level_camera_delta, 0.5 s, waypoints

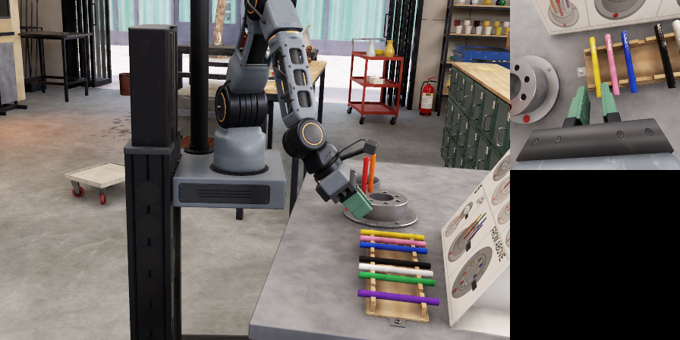R 235 402 1125, 67 73 -12, -18 0 -98, 21. Base. Camera 1330, 1 28 96, 100 -3 0

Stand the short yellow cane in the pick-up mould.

R506546496500501497500 B500500500
